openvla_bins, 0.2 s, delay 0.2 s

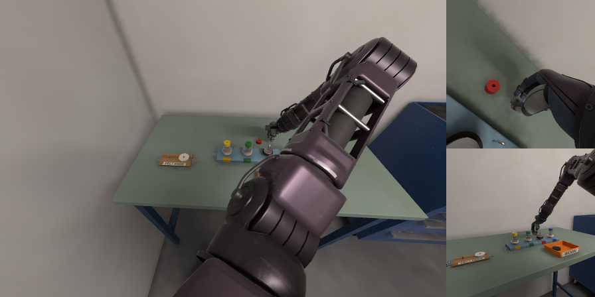R 232 -53 721, -1 69 72, 0 -72 69, 8, tips 13 27 105, 20 50 105, 5 46 105, -8 34 52, -18 33 47. Base. Head -61 46. Camera 1370, 0 -69 -72

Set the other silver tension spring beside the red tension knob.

128 130 129 128 128 128 0 128 128 128 128 128 128 128 128 128 128 128 128 128 128 128 128 128 128 128 128
